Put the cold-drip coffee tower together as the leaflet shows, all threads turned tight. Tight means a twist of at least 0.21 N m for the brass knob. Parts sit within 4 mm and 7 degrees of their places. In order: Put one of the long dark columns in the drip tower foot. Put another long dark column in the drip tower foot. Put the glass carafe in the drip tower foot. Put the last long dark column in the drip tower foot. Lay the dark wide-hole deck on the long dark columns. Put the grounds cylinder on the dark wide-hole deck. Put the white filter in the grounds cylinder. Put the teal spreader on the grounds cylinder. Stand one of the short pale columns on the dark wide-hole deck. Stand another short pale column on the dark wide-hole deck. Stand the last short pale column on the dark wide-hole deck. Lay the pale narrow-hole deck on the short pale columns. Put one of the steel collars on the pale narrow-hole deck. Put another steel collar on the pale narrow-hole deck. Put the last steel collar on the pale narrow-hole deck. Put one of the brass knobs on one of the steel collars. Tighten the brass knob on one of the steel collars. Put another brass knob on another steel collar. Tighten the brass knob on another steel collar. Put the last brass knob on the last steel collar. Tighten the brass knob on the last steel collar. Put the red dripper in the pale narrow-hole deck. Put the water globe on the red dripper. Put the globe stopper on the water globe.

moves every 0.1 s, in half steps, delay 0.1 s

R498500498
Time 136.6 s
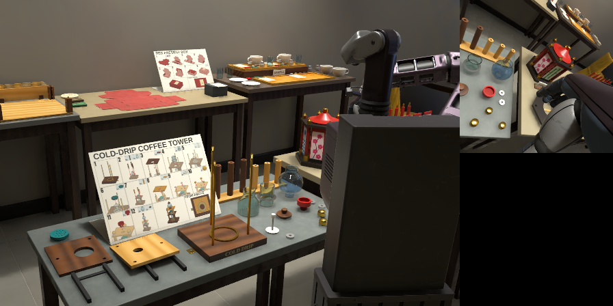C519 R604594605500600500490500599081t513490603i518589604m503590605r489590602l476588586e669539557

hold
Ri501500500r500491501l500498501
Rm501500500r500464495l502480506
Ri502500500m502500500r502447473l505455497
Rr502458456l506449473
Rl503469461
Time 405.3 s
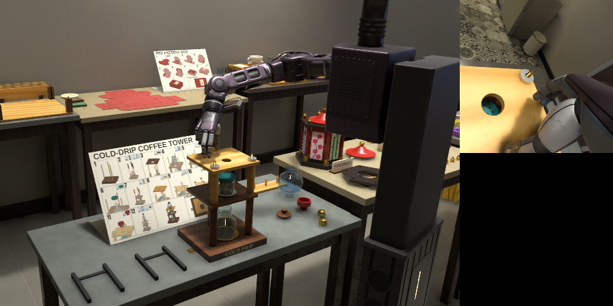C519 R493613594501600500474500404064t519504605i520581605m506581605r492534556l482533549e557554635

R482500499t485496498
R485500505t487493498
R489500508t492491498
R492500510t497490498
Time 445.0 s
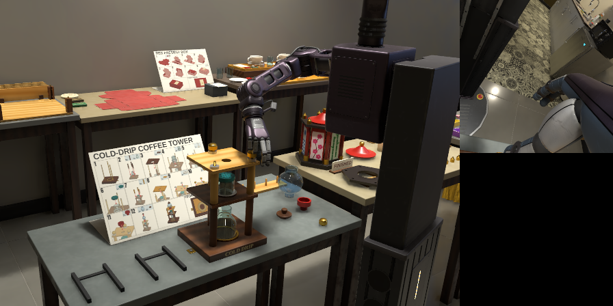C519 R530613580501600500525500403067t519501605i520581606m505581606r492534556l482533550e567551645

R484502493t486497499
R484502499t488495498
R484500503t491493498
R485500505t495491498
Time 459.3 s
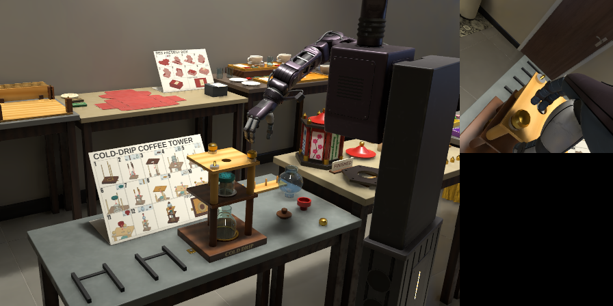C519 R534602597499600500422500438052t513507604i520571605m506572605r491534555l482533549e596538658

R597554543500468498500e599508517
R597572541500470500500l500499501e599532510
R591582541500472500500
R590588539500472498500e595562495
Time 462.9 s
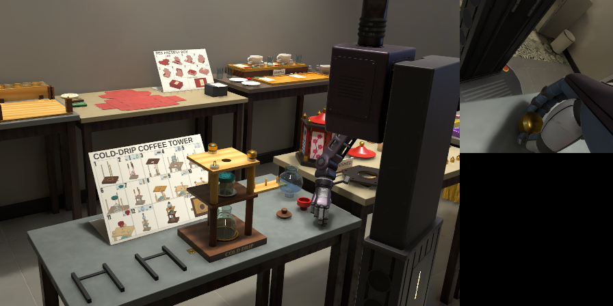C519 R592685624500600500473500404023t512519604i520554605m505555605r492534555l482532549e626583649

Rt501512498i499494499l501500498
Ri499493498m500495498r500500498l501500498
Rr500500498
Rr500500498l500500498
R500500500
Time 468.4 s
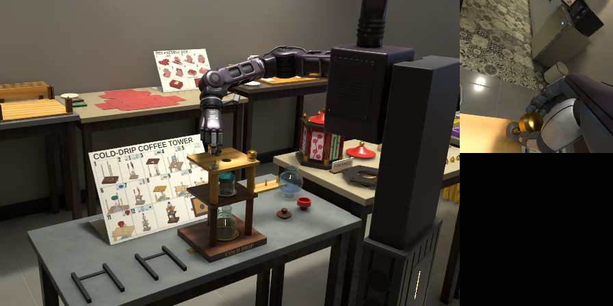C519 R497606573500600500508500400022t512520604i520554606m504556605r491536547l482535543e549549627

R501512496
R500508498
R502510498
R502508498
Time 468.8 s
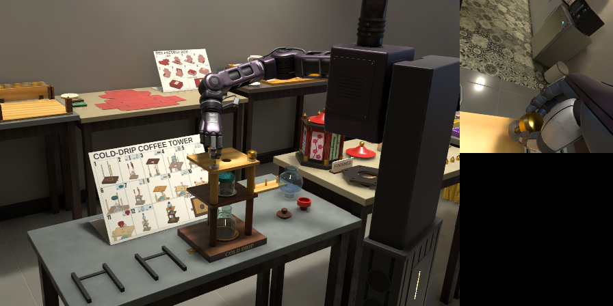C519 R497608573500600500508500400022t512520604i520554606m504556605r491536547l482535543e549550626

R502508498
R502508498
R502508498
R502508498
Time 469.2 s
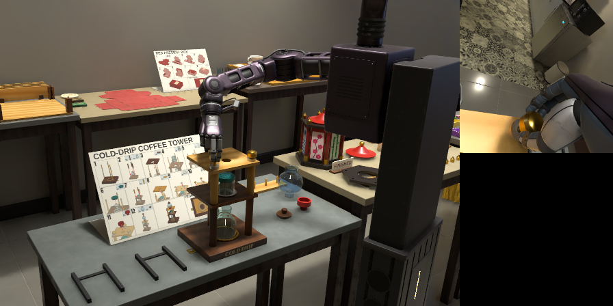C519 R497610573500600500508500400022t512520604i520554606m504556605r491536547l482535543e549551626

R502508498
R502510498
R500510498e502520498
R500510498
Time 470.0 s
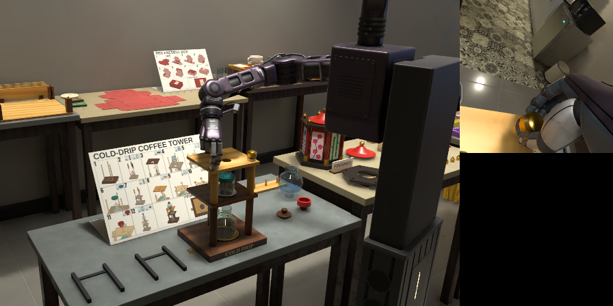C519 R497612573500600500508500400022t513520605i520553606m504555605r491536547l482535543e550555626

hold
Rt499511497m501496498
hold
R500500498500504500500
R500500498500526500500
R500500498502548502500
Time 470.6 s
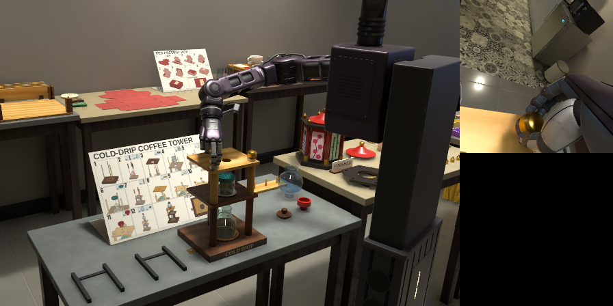C519 R497612573500600500502500400022t512520604i520553606m506555605r491536547l482535543e551555627

R500500498500560502500
R500502498500562500500
R500502498500562500500t502511498
R500500498500562500500
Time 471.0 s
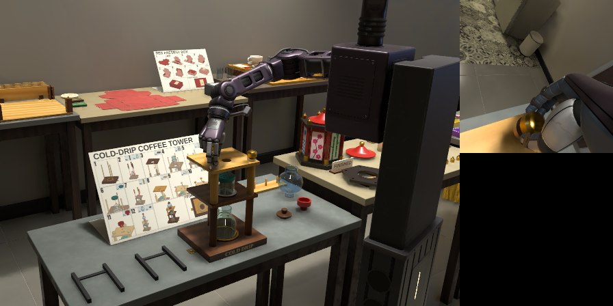C519 R497612573499600501460500408022t510520604i520553606m506556605r491536547l482535543e554549633

R500500500500564500500
R500502500498558500500
R502500498498536500500t503510498m499494499
hold
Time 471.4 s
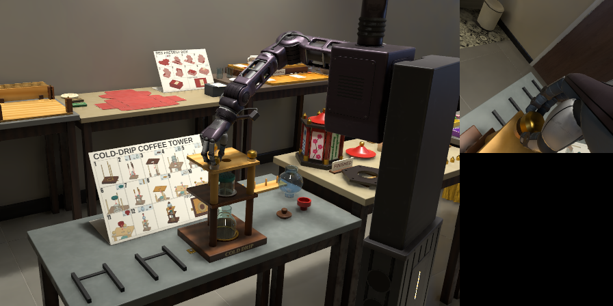C519 R497612573499600500430499429022t511521604i520554606m505556605r491536547l482535543e554536632

hold
hold
Rt503510498
R502502500t502505499i500497499m500497499e503512506
R502502500500496498500t500499500i500501500m500501500e506518509
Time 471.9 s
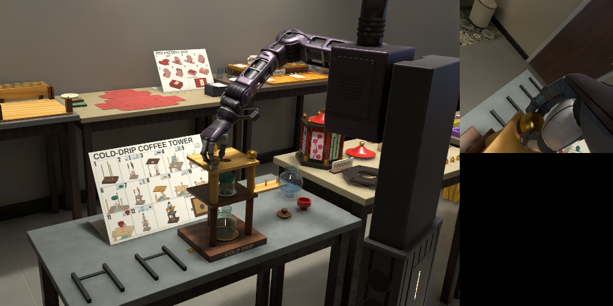C519 R497612573499600500429499429022t511520604i520554606m505556605r491536547l482535543e554536632

R502502500500486498500t500498500i500503500m500503500e506526509
R500502498502474500500t500496500i500504500m500504500
R499500496502468500500t500488500i500514500m500511500r500499502l500499502
R499498494500466500500t501478500i500524499m500521500r500499503
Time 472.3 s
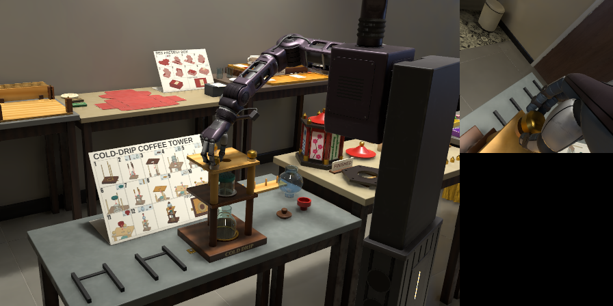C519 R497613573500600500436500423027t511518604i520557606m505559605r491536547l482535543e554541633

R501500494500466500500t501482500i499521499m500519499r500498506l501498504
R501500494500464500500m500512499r500500504l500499502
R501500492500464500500r500500502l501498503
R501500492498464500500i500501500r500500502l501499502
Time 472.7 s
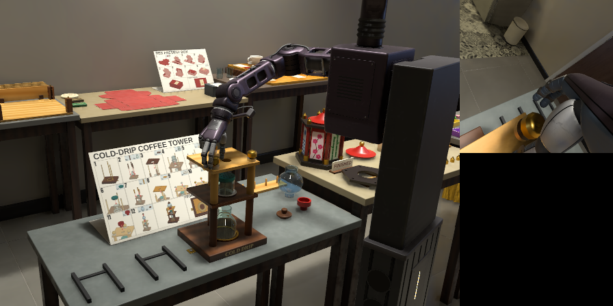C519 R497613572500600500459500409070t512498604i520581605m505580605r491534552l482533546e554550633

R501500492500464500500l501499502
R501500494500466500500r500500502
R501500492500464500500r500500502l500500501e484508477
R501500494500466500500e481506475
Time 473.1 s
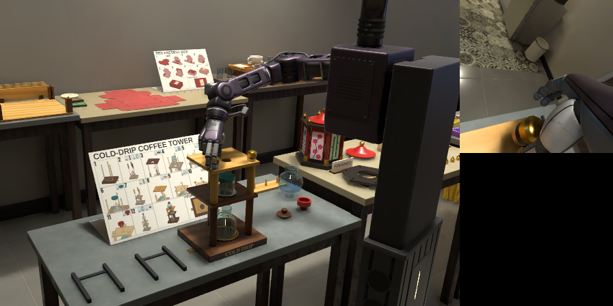C519 R497613571500600500480500402071t512497604i520581605m505581605r491534554l482532549e553554630

R501500492502466500500l500500501
R503500491502468500500
R506500489500478500500e493518483
R510500486e501522494
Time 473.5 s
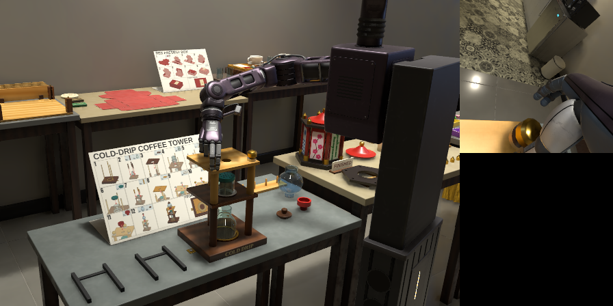C519 R497613570501600500506500400071t512497604i520581605m505581605r491534555l482532550e549557624

R513500483l500501500e502514500
R515500479e502512500
R512500477e502510500
R508498476e499512494
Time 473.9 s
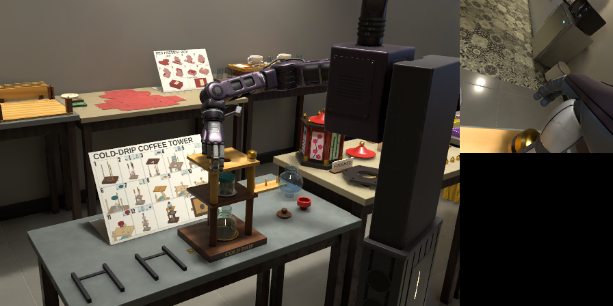C519 R499613567500600500508500400073t512495604i520581605m505581605r491534555l482533550e550559624

R505498473t501505501e496510491
R501498471t500507501
R495498472t497509501
R488500476t494509501
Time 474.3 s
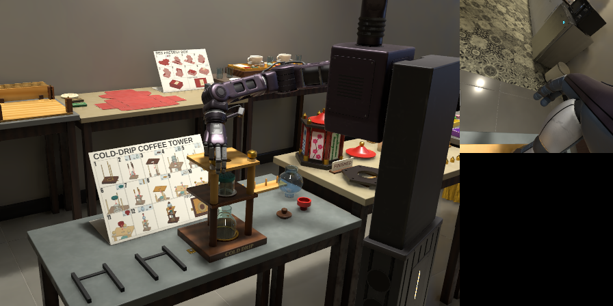C519 R501613564501600500507500400076t518492603i520581605m505581605r491534555l482533550e550561623

R481500483t491508501
R476500492
R474502503t488503500
R477502510t486498500
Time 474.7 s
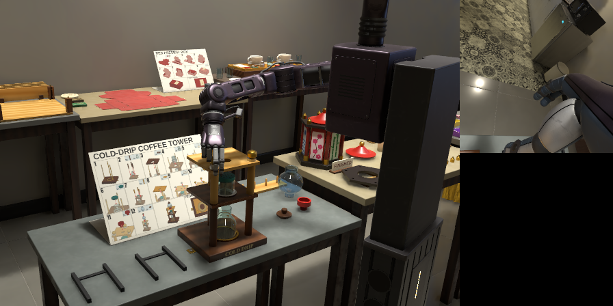C519 R499613560501600500507500400064t520504605i520581605m505581605r491534555l482533550e548561620

R483502519t487493499
R490502524t491489498
R498502525t497486498
R508500523t501486498
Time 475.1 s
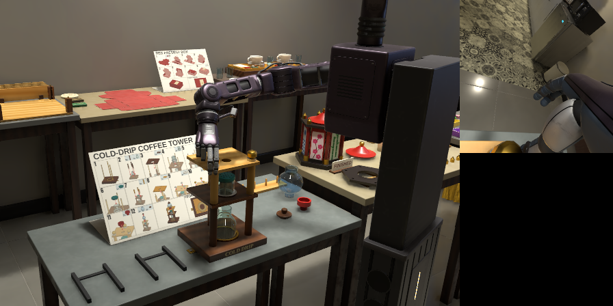C519 R495613562501600500508500400061t504508605i520581605m505581605r491534555l482533550e547561619

R517500515t504488498
R522498508t507492499
R522498500t510497501
R521498492t511500502
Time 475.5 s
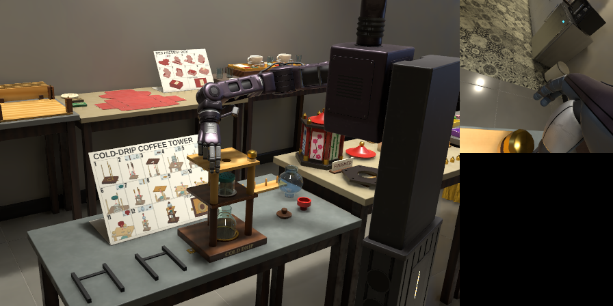C519 R498613566500600500508500400077t504491602i520581605m505581605r491534555l482533550e549562623

R516500485t511504502
R511500480t509507502
R506500477t506510502
R497500474t501510502
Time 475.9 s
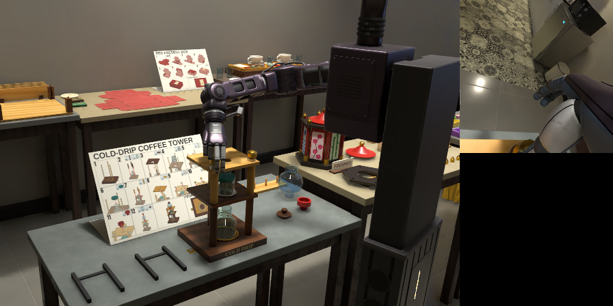C519 R501613564501600500508500400078t518490603i520581605m505581605r491534555l482533550e550562623

R488500478t497509502
R483500483e487490482
R480500491t494506501e487492482
R476502500t489504501
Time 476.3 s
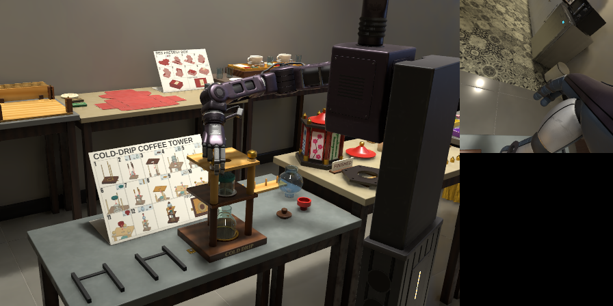C519 R499613560501600500507500400070t525499605i520581605m505581605r491534555l482533550e548561620

R477502506t486502500
R478504514t483498500
R484504521t482493499
R490506526t483487498
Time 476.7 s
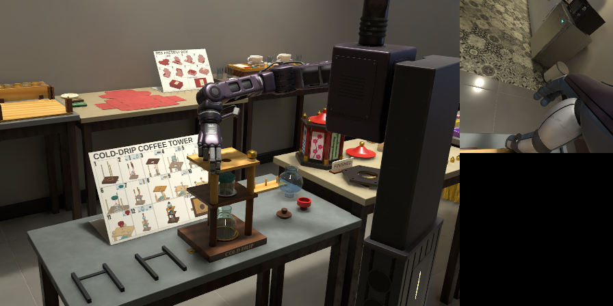C519 R496612561501600500507500400056t518512606i520581605m505581605r491534555l482533550e547561619

R501506528t488482497
R511504525t496479497
R519500517t501483497
R523498504500500500500t505489498
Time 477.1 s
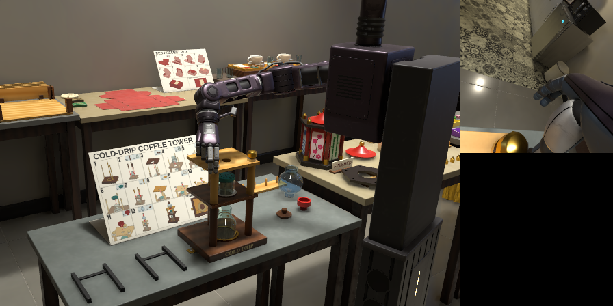C519 R496613565501600500508500400072t500496603i520581605m505581605r491534555l482533550e549561622

R521498494t507496500
R516500485t509500501
R511500482t510504502
R508500476t510507502
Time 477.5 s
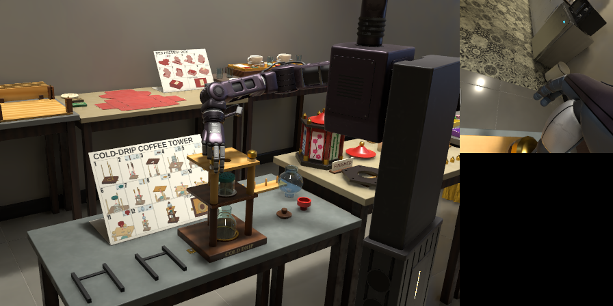C519 R500613565500600500508500400081t505487601i520581605m505581605r491534555l482533550e550561623

R501500473t507510503
R491500473t502511502
R482500481t497511502
R477500488t495511502
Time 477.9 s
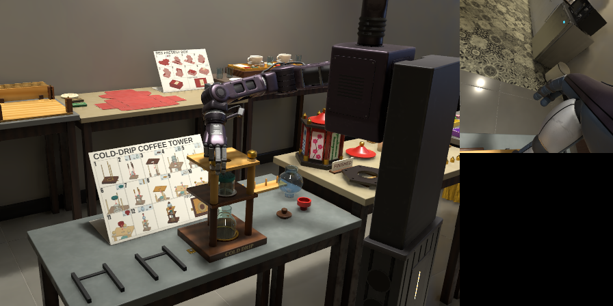C519 R500613561501600500507500400076t523493603i520581605m505581605r491534555l482533550e548562621

R475500496t490508502
R476502504t488504501
R480502514t486499500
R485504521t487494499
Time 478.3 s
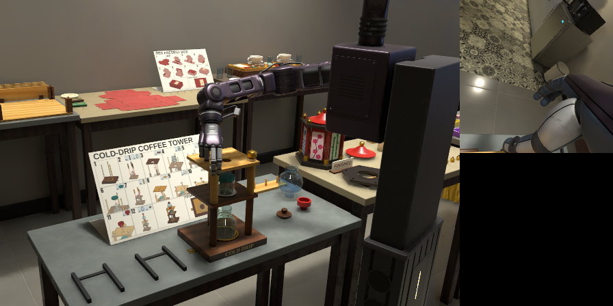C519 R497612560501600500507500400060t521508605i520581605m505581605r491534555l482533550e547562618

R492504526t486489498
R501504528t489484498
R509504525t494480498
R518502519t501480498e510496521
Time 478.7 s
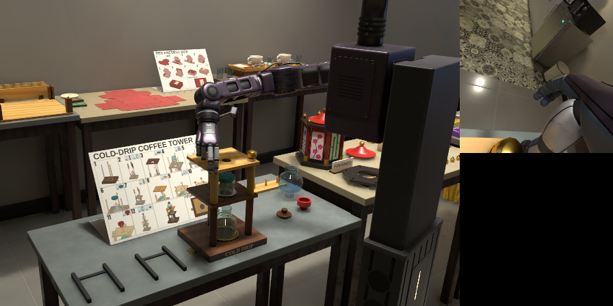C519 R496613564501600500508500400060t502508604i520581605m505581605r491534555l482533550e548562620

R524500508t505485498e510494521
R524500498t509493500
R518500487t511499501
R513500481t511503502
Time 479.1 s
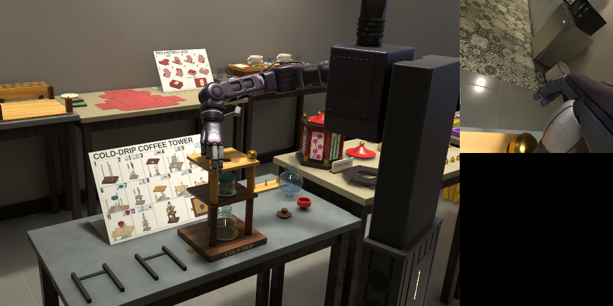C519 R499613566500600500508500400079t504489601i520581605m505581605r491534555l482533550e549561623

R506500477t510506502
R499500474t506509502
R491500475t501510502
R484500480t497510502
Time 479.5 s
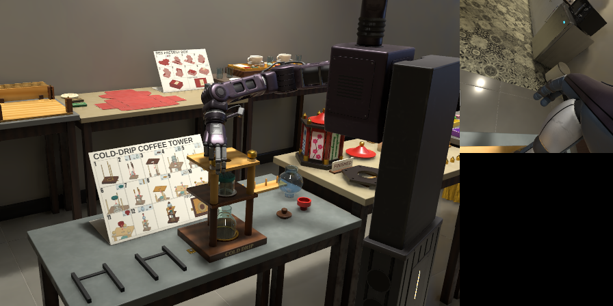C519 R501613562501600500508500400077t520492603i520581605m505581605r491534555l482533550e549561622

R479500487t495509501
R477500494t491508501
Rt488505501
Rt486502501
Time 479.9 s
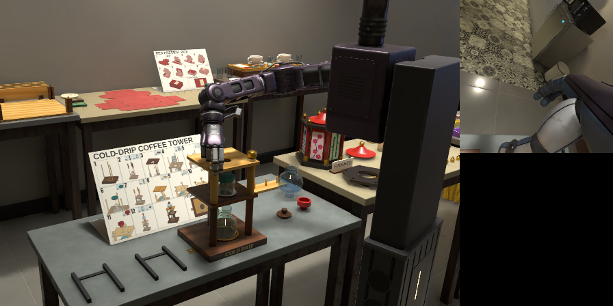C519 R498613560501600500507500400065t526503604i520581605m505581605r491534555l482533550e547561619

Rt485497500
Rt486494499
R497502505t488492499
R497502505t491490498
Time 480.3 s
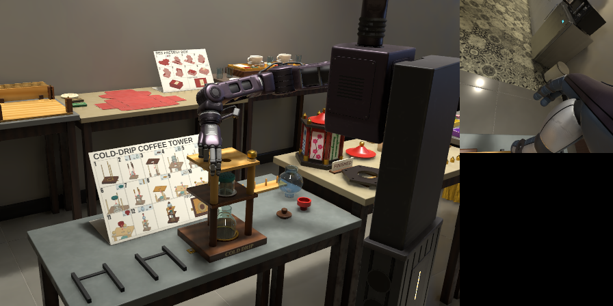C519 R497613560501600500507500400061t513508605i520581605m505581605r491534555l482533550e547561619

R495502505t495489498
R493500507t498488498
R492500512t501487498
R492500514t504487498
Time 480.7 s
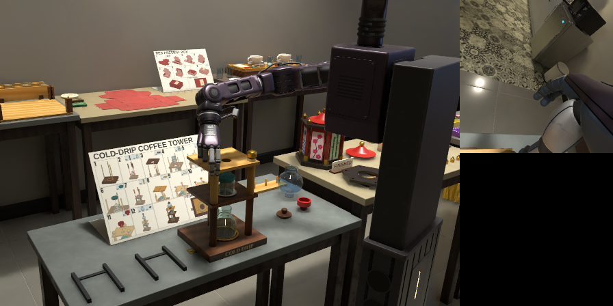C519 R497613560501600500508500400064t505504604i520581605m505581605r491534555l482533550e547562618

R495500515t506487499
R499500514t508489499
R502500514t510493500
R506500513t511496500
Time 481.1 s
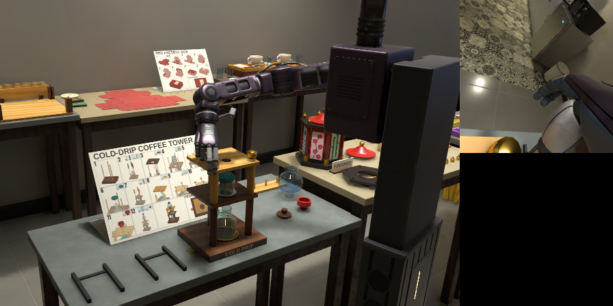C519 R495613563501600500508500400075t505494603i520581605m505581605r491534555l482533550e547562619

R508498513t512499500
R512498510t512501501
R513498506t511504501
R514500501t509505501
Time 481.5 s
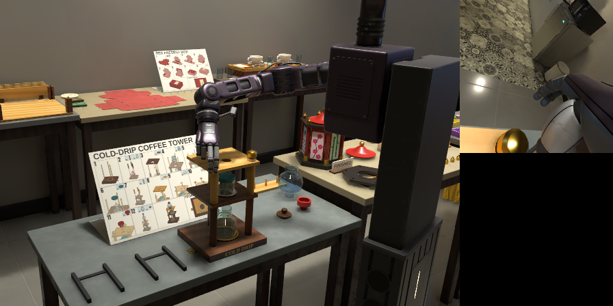C519 R496613566501600500508500400078t512490603i520581605m505581605r491534555l482533550e548562621

R514500499t507507501
R515500495t505508501
R515498491t502508501
R512498490t500507501
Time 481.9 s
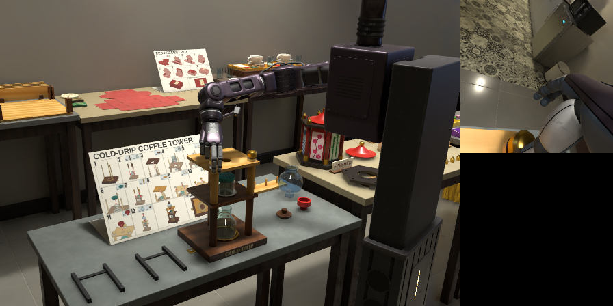C519 R499613566501600500508500400074t519494604i520581605m505581605r491534555l482533550e550562623

R508500488t498506501
R504500487t496505501
R503500485t494505501e495492497
R503500485t493505501
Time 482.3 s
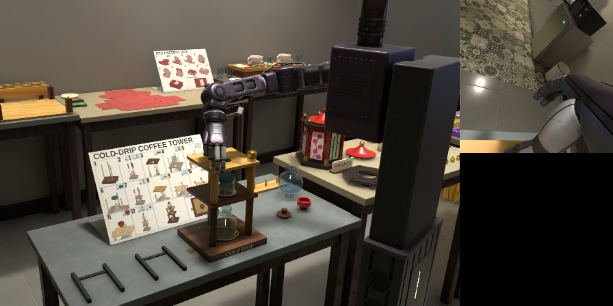C519 R500613565501600500508500400071t520497604i520581605m505581605r491534555l482533550e550562624

R499500484t492505501
R495500485t491505501
R491500485t490505500
R489500486t489503500
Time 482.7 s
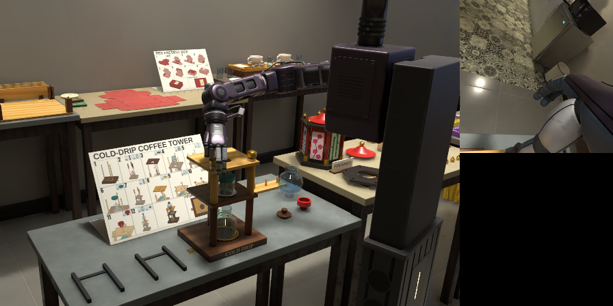C519 R501613562501600500507500400069t519499605i520581605m505581605r491534555l482533550e549561623

R486500488t488501499
R484500493t487499499
R483502497t487497498
R484502501t489494498
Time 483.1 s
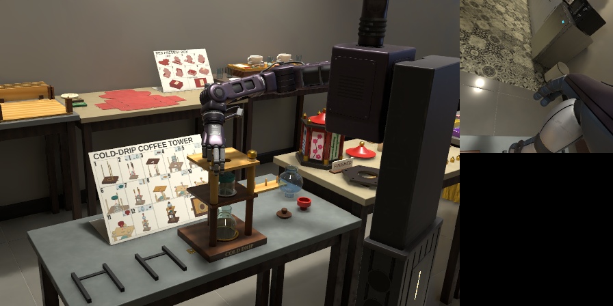C519 R499613560501600500507500400063t514505605i520581605m505581605r491534555l482533550e548561620

R485500505t492492498
R487500508t496490498
R490500512t499489499
R490500514t500488498
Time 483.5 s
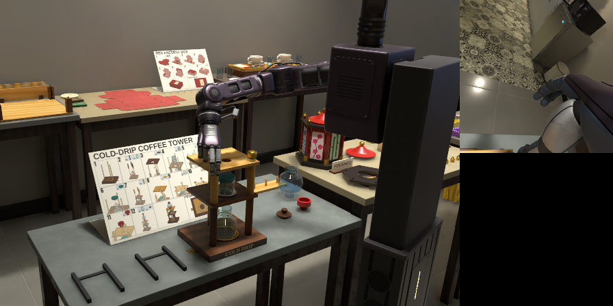C519 R497613560501600500508500400063t506506604i520581605m505581605r491534555l482533550e547561618

R494500513t504488499
R497500515t506490499
R502500514t508493499
R506500513t510495500
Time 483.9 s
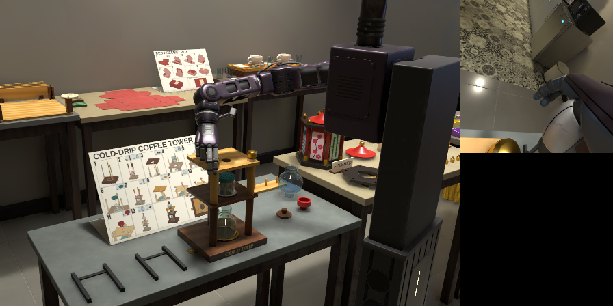C519 R495613562501600500508500400072t504496603i520581605m505581605r491534555l482533550e547561618

R508500511t511498500
R510500508t511501501
R513498506t510504502
R515498503t509505502
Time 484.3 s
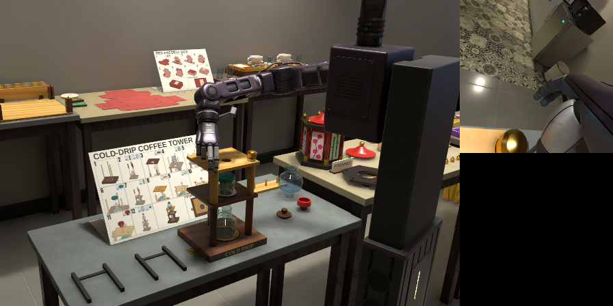C519 R496613565500600500508500400078t510491603i520581605m505581605r491534555l482533550e548561621

R516498499t508508502
R516500497t505510502
R513500494t502510502
R510500490t500510501
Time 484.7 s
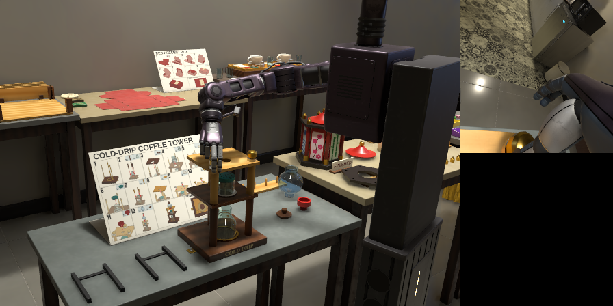C519 R499613566501600500508500400075t518493604i520581605m505581605r491534555l482533550e550562623

R508500488t498510501
R508500486t496509501
R505500485t494509501
R503498483t493507501
